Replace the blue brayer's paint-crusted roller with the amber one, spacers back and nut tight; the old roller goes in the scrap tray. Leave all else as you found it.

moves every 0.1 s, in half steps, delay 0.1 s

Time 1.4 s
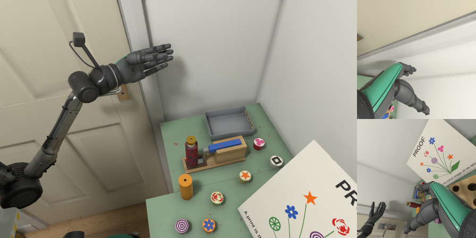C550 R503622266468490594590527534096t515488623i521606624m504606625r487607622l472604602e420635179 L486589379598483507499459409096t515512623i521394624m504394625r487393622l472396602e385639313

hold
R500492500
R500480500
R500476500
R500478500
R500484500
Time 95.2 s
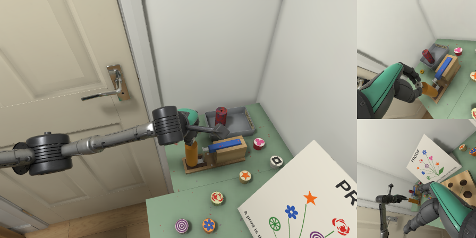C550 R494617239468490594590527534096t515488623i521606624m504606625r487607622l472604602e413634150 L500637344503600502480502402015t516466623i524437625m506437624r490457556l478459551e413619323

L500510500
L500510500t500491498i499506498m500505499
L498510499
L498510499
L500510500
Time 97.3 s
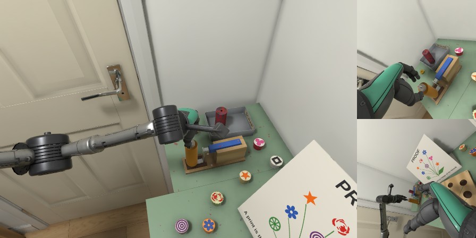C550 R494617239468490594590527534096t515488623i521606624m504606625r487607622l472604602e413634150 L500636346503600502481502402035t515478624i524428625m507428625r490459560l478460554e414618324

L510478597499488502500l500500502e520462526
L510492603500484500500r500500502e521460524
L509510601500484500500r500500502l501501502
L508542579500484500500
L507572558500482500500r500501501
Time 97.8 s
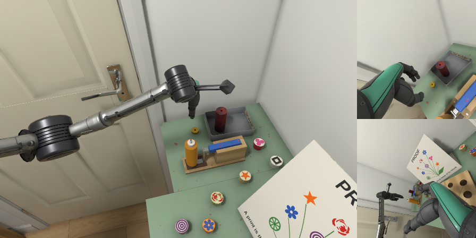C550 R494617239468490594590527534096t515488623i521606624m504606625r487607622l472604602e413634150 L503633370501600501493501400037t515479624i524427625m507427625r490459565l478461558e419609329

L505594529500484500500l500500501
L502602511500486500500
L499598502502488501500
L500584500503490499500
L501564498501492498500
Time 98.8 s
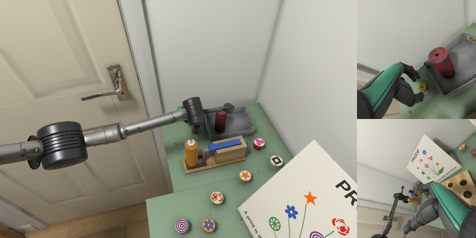C550 R495617239468490594590527534096t515488623i521606624m504606625r487607622l472604602e413634150 L504666378500600500511500401037t515479624i524427625m507427625r490460566l478461560e427608322

hold
L500514500
L502528501
L502534501
L500530500
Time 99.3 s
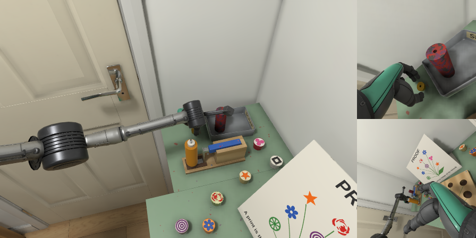C550 R494617239468490594590527534096t515488623i521606624m504606625r487607622l472604602e413634150 L504670378500600500511500401037t515479624i524427625m507427625r490460566l478461560e428608321

L500516500501500498500
L500504500
hold
hold
Lt500496500i500505500m500505500
L500500500t500490500i500510500
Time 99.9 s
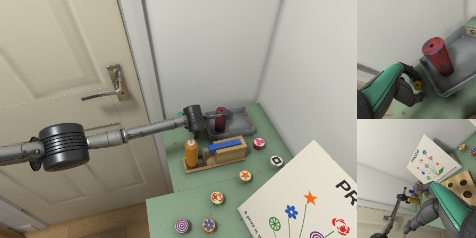C550 R494617239468490594590527534096t515488623i521606624m504606625r487607622l472604602e413634150 L504673378500600500511500401037t515479624i524427625m507428625r490460566l478461560e429607320

Li500504500m500505500
Lt500497500i500505500m500505500
Lt501501500i499500500m500501500
Lt501497499i499503500m500502499r500500499l500499499
Lt501492498i499504499m500503498r500500497l501500497
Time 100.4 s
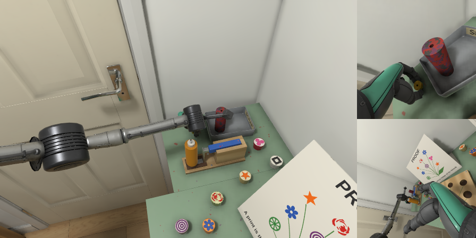C550 R494617239468490594590527534096t515488623i521606624m504606625r487607622l472604602e413634150 L504673378500600500511500401024t515473624i524435625m507434626r490460566l478461560e429607320

Lt501489497m500504498l501499497
L500494500i500504499r500500497
L498486499i500505499m499504499r500500497l501500497
L500480500l500500498
L500474500t500491498r500500497l500500498
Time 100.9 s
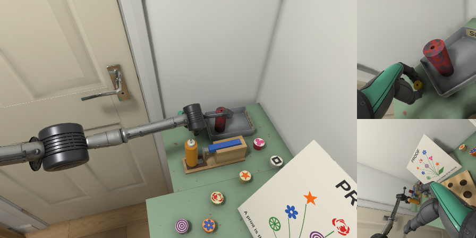C550 R495617239468490594590527534096t515488623i521606624m504606625r487607622l472604602e413634150 L504672378500600500511500401021t515471623i524435625m506434625r490460561l479461555e428608321

L499456496i499506498m500505498r500499497l500500498
L497436490
L495418477r500499498l500499498
L496410463e483504513
L494414445
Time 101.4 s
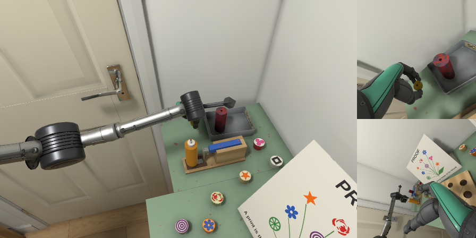C550 R494617239468490594590527534096t515488623i521606624m504606625r487607622l472604602e413634150 L503656375501600501511500401021t514471624i524436625m506435625r490459558l479460552e424610323

L492420433t501490498m500504499r500499499l500499499
L490428425
L492434419
L491450418r499499499
L491466423
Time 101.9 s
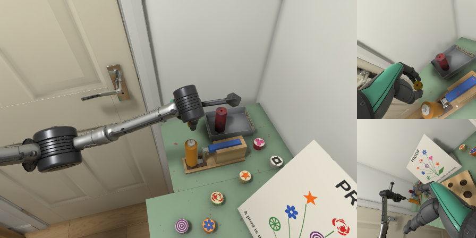C550 R494617239468490594590527534096t515488623i521606624m504606625r487607622l472604602e413634150 L501636356501600501511501401021t514471624i524436625m506435625r490458557l478459551e422612323

L494484439e510518465
L496496456e512526449
L498502476e508520460
hold
hold
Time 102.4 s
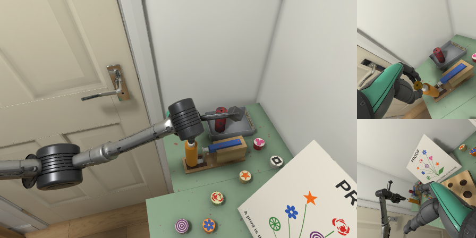C550 R495617239468490594590527534096t515488623i521606624m504606625r487607622l472604602e413634150 L500633344500600500511500401021t514471624i524436625m506435625r490457556l478459551e423617314

hold
L500500500
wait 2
L500500500
L502504501
L502508501497500501500
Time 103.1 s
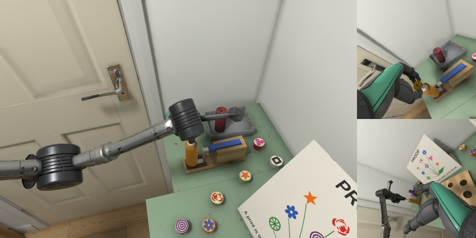C550 R494617239468490594590527534096t515488623i521606624m504606625r487607622l472604602e413634150 L500633344500600500511500401021t514471624i524436625m506435625r490457556l478459551e424617313

L502510501
L500508500
L500508500
L500508500
L500510500
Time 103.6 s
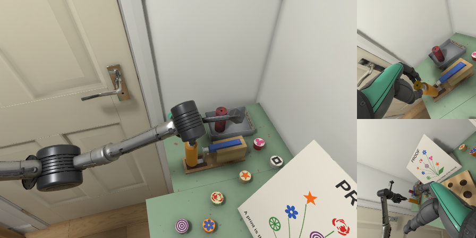C550 R494617239468490594590527534096t515488623i521606624m504606625r487607622l472604602e413634150 L500636344500600499511499401021t514471624i524436625m506435625r490457556l478459551e424618313

L500510500
L500508500
L498508499
L498508499
L500506500
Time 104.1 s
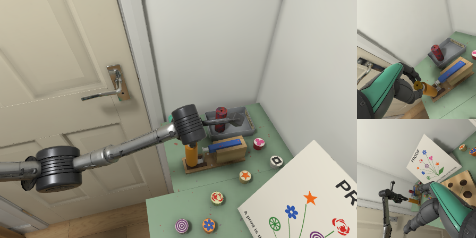C550 R494617239468490594590527534096t515488623i521606624m504606625r487607622l472604602e413634150 L500639344499600499511499401021t514471624i524436625m506435625r490457556l478459551e423619313

L500504500
hold
hold
L500504500500510500500
L500504500502524501500
L500504500502558501500
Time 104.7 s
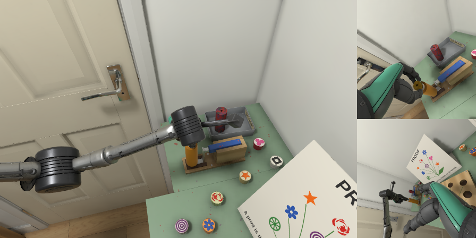C550 R494617239468490594590527534096t515488623i521606624m504606625r487607622l472604602e413634150 L500639344500600499508499400021t514471624i524436625m506435625r490457556l478459551e422619313

L498504499500594500500
L498504499499610502500e412514558
L498504499499614502500
L500504500497614501500
L501504498497614501500
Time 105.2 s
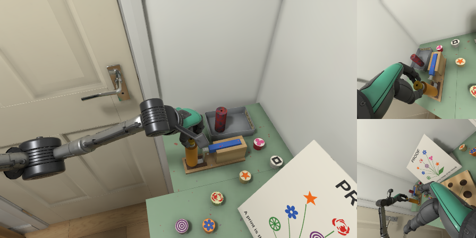C550 R494617239468490594590527534096t515488623i521606624m504606625r487607622l472604602e413634150 L500639344499600501435500424021t515471624i524436625m506435625r490457556l478459551e405622324

L500504500498614499500
L499504502498614499500
L499504502497614501500
L499504502497614501500
L499504502498612499500
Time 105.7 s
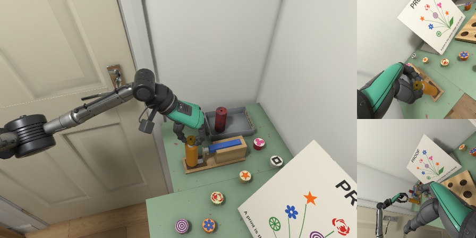C550 R494617239468490594590527534096t515488623i521606624m504606625r487607622l472604602e413634150 L500639344499600501402499519021t515471624i524436625m506435625r490457556l478459551e399614336

L501504503498612499500
L501504503497614501500
L501502503497606501500m500502500
L501502503497568501500
hold
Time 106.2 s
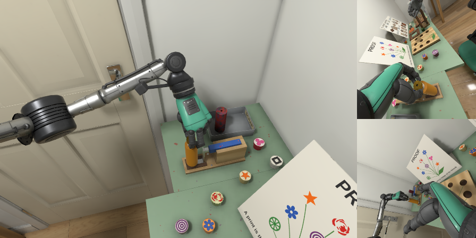C550 R494617239468490594590527534096t515488623i521606624m504606625r487607622l472604602e413634150 L500639344500600500464500593021t515471624i524436625m506435625r490457556l478459551e420599336

hold
L498502499
hold
hold
L500500500502492501500t500492498i499504499
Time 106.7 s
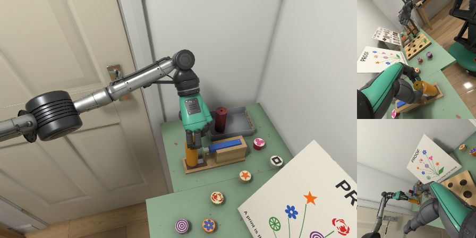C550 R494617239468490594590527534096t515488623i521606624m504606625r487607622l472604602e413634150 L500639344500600500475500597021t515471624i524436625m506435625r490457556l478459551e423596335

L500500500502478501500t500497500i500501500m500501500
L500500500500442500500t500501500i500499500m500499500
L500500500501406498500t501501500i500499500m500499500
L498498499501390498500t501502500i500498500m500498500e403564510
L499498497501388498500t501502500i500498500m500497500
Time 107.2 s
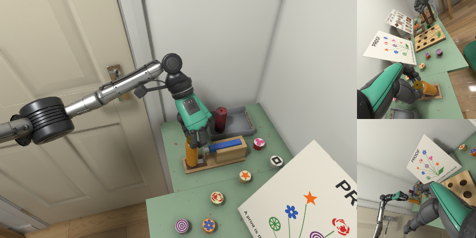C550 R495617239468490594590527534096t515488623i521606624m504606625r487607622l472604602e413634150 L500639345499600501438499579024t514473624i524434625m506433626r490457556l478459551e412604338

L501498498501388496500t500504500i500496500m500496500
L501498496501388496500r500500501e450538485
L501500496501388496500r500501504l500501503
L501500498501388498500i500499500
L501500498501388498500t500501500r501503504l501503504
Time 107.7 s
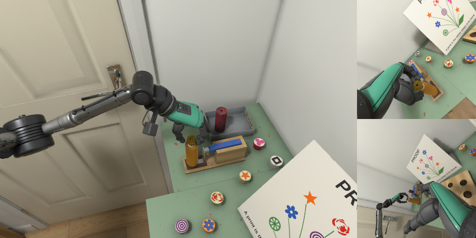C550 R494617239468490594590527534096t515488623i521606624m504606625r487607622l472604602e413634150 L500639344500600500401500486032t515477624i524430625m506429626r490458558l478459552e396616335

L503498499501388498500i499499500r501503504l501501504
L503498499502388501500r500502503l501501504
L501500498502386501500r500500502l500499503
L501500498502386501500r500500502l500500502
L501498498502396501500r500499502
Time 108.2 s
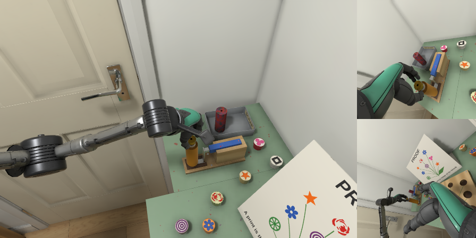C550 R494617239468490594590527534096t515488623i521606624m504606625r487607622l472604602e413634150 L500639344501600499462500408034t515477624i523429625m506429626r490461563l479461558e410621322

L501498498501434503500
hold
Lr500499501
hold
Lt500497500i500502500m500503500
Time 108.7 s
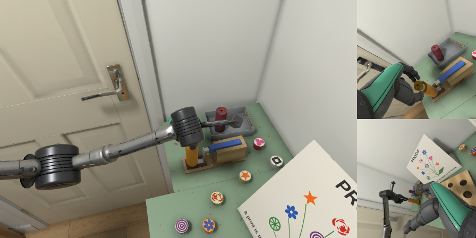C550 R494617239468490594590527534096t515488623i521606624m504606625r487607622l472604602e413634150 L500639344500600500511500401034t515477624i523429625m506429626r490460566l478461559e422618314

L501498498t500495500i500504500m500506500
L501498498500498500500i500504500
Lt500496500i500504500m500505500
L500500500500500500500t500496500i500504500m500501499
L500500500500502500500t501498500i500501500m500502499
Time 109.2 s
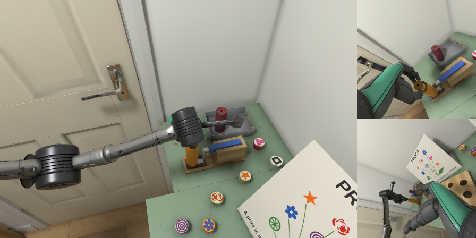C550 R494617239468490594590527534096t515488623i521606624m504606625r487607622l472604602e413634150 L500639344500600500512500401024t515473624i523434625m506434626r490460566l478461559e422618314

L500500500500504500500t501494498i500502499m500504498r500500498l501500499
L500500500500510500500t501489497i500504499m500506498r500500497l501500497
L500500500500524500500
L500500500499558502500i499505499m500506498r500500497l501500497
L499500502499592502500t501489497i499506498r500500497e426514553
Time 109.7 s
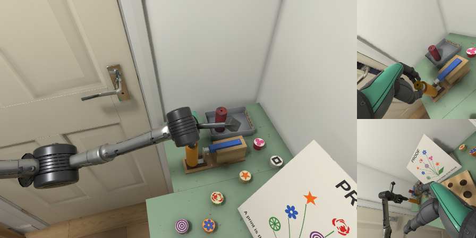C550 R494617239468490594590527534096t515488623i521606624m504606625r487607622l472604602e413634150 L500639344500600500497500400022t515471624i524434625m506435625r490460563l479461557e420619315

L497500501500608500500l500500498
L498500499500612500500t500488497r500500497l500500498
L500500500497614501500m500506498l500500498
L500500500497612501500r500499497l500499498
L500500500498612499500
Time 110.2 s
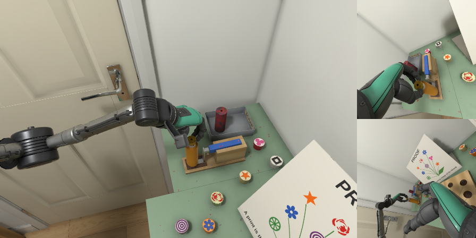C550 R494617239468490594590527534096t515488623i521606624m504606625r487607622l472604602e413634150 L500639344499600500414499449021t516471624i524434625m506436625r491460559l479461553e401620329

L499500502497612501500
L499500502497612501500t499489497r499499498l500499499
L499500502497612501500
L499500504497612501500
L499500504496612501500
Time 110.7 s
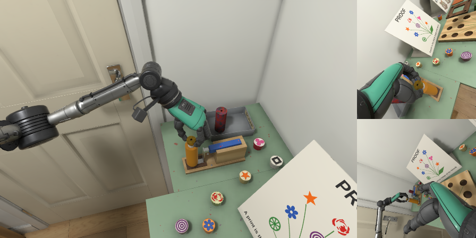C550 R494617239468490594590527534096t515488623i521606624m504606625r487607622l472604602e413634150 L500639344499600502413499549021t516471624i524434625m506436625r490458556l478459551e401610339

L499500502497612501500t498489497r500498499l500499499
L502498501499604502500
L500498500499566502500
L500498500500524500500
L497498501t498491497i499505499m500505499
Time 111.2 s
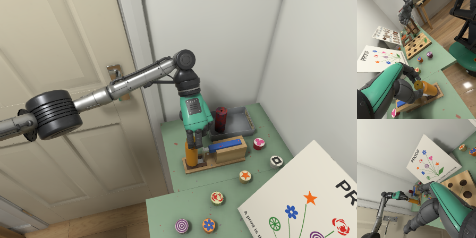C550 R495617239468490594590527534096t515488623i521606624m504606625r487607622l472604602e413634150 L501639344500600500475500597021t515471624i524434625m506436625r490457555l478458550e423596335

Lt498493498i499504499m501504499
L499498502500498500500t499494498i500503499m500503499
L500498500500490500500t500498500i500501500m500501500
L501498498500476500500t501500500i500499500m499500500
L498500499500442500500t501501500i500498500m500499500
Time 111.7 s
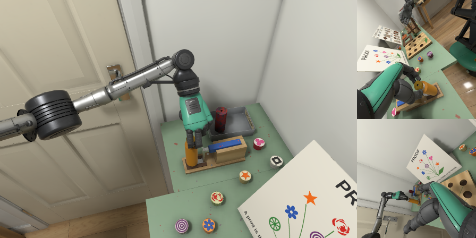C550 R495617239468490594590527534096t515488623i521606624m504606625r487607622l472604602e413634150 L500638344500600500470500595023t514472624i524434625m506435626r490457555l478458550e423596335

L498502499501408498500t501501500i500498500m500498500
L498500499501392498500t501502500i500497500m500497500e400560514
L499498497501388498500t500503500i500497500m500496500
L499500496501388498500i500499500
L499500496501388496500t500502500i500499500m500497500r500502504l500501503e449536488
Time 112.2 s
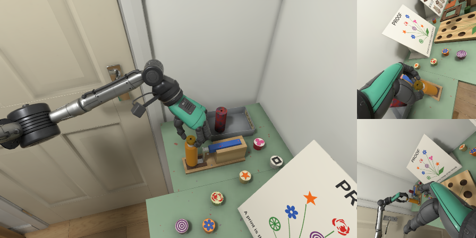C550 R494617239468490594590527534096t515488623i521606624m504606625r487607622l472604602e413634150 L500639345499600500407499538030t515475624i524430625m506431626r490457555l478458550e402609339

L501500498501388496500t500502500
L503500499501388498500r500502507l501502506
L501500498501388498500i500499500r500500504l500501503
L503498499503386499500r500500504l501502503
L503500499502386501500l501501503
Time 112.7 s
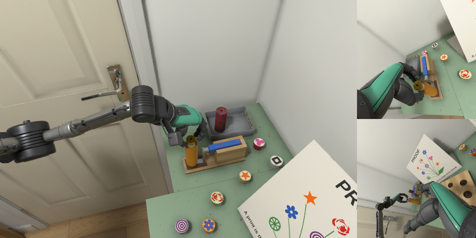C550 R494617239468490594590527534096t515488623i521606624m504606625r487607622l472604602e413634150 L500639344501600499420500439034t515477624i524429625m506429626r490459562l478460556e398618333

L503500499502386501500r500500502
L501500498502388501500r500500502
L501498498502396501500l500500501
L499498497501434503500r500501501
L499500497501476503500
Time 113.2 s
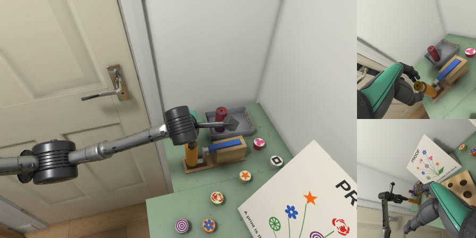C550 R495617239468490594590527534096t515488623i521606624m504606625r487607622l472604602e413634150 L500639344501600500506500400034t515478624i524429625m506429626r490459566l479461559e419619317

L498500499501496503500
hold
Lt500498500i500502500m501503499
Lt500495500i500504500m501506499
L501500498500498500500m500505500
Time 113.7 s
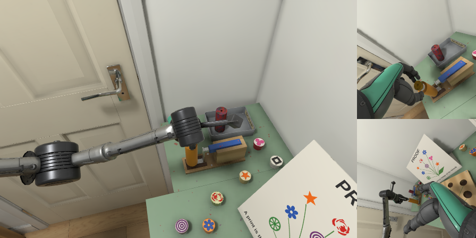C550 R494617239468490594590527534096t515488623i521606624m504606625r487607622l472604602e413634150 L500639344500600500511500401031t515477624i524430625m506431625r490460566l479461559e422618316

L500500500t500496500i500504500m500504500
L500498500500502500500t500496500i500504500m500503500
Lt500501500i500504500m500499500
L500500500500502500500t500498499i499500500m500502499
L500500500500510500500t500493498i499501499m500504498r500500498l500499498
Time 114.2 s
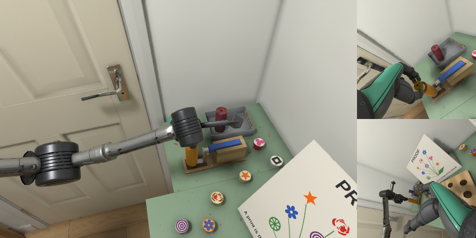C550 R494617239468490594590527534096t515488623i521606624m504606625r487607622l472604602e413634150 L500639344500600500511500401024t515473625i524435625m506434625r490460566l479461559e422618316

L500500500500524500500m500504499r500500497l501500497
L500500500500558500500t500492498i500502499r500500497l501499497
L499500502499592502500m500504499r500500497l501499497e426512554
L497500501499610502500t500492498i500503499r500500497
L498500499499612502500t500491498i500504499m500505498r500500497l500500498
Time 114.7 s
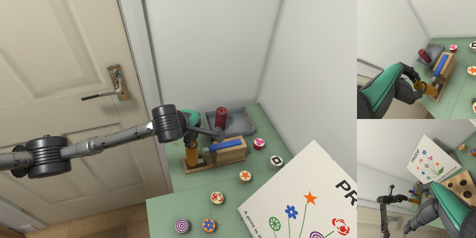C550 R494617239468490594590527534096t515488623i521606624m504606625r487607622l472604602e413634150 L500639344499600500460500408022t516471624i524435625m506435625r490460562l479460555e412620322

L498500499497612501500t500490498m500506498r500500497l500500498
L500500500497614501500l500500498
L500500500498614499500t499490497i499505499r500499497l500499498
L499500502498612499500
L499500504497610501500
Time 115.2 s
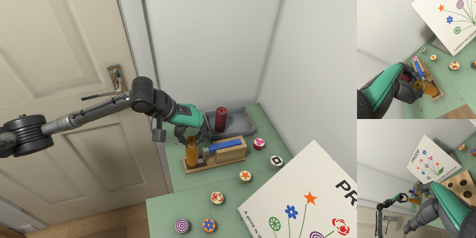C550 R494617239468490594590527534096t515488623i521606624m504606625r487607622l472604602e413634150 L500639344499600501401499489021t516471624i524435625m506435625r490459558l479459552e396615336

L499500504497612501500r499499499l500499499
L499500502496612501500
L499498502496612501500
L501498503497612501500r500498499
L501498503499604502500
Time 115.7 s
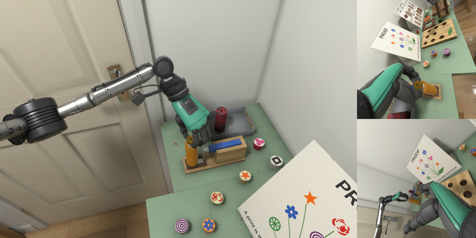C550 R494617239468490594590527534096t515488623i521606624m504606625r487607622l472604602e413634150 L500639345500600500439500580021t516471624i524435625m506435625r490458556l478458551e409605339

L500496500500566500500
L500496500500524500500
hold
hold
hold
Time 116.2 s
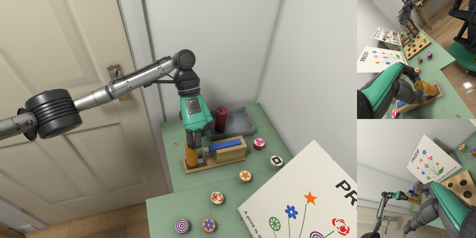C550 R494617239468490594590527534096t515488623i521606624m504606625r487607622l472604602e413634150 L500639345500600500475500597021t516471624i524435625m506435625r490457556l478458551e423596335

hold
hold
hold
L500496500
hold
hold
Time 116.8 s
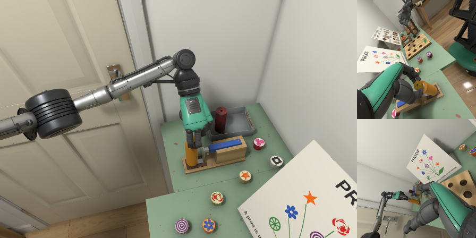C550 R494617239468490594590527534096t515488623i521606624m504606625r487607622l472604602e413634150 L500638345500600500475500597021t516471624i524435625m506435625r490457556l478458551e423596335

hold
L500498500500492500500t499495499i500502500m500503499
L500500500500476500500t499500500i500501500m500501500
L498500499501442498500t500501500i500499500m500499500
L499500497501408498500t501501500i500498500m500498500
L499500497501392498500t501501500i500498500m500497500
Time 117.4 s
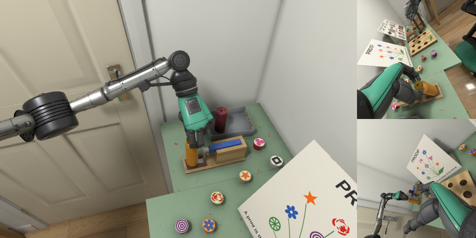C550 R495617239468490594590527534096t515488623i521606624m504606625r487607622l472604602e413634150 L501639345500600500455500589024t515473624i524434625m507435625r490457556l478458551e417600338

L499500497501388498500t501502500i500497500m500497500e410544509
L499500497501388498500t500503500
L499500496501388498500m500497500r500502502l500501502
L501500496501388498500t500502500i500499500r500501504l500501503
L501500498501388496500i500498500r500502507l501502506e505534468
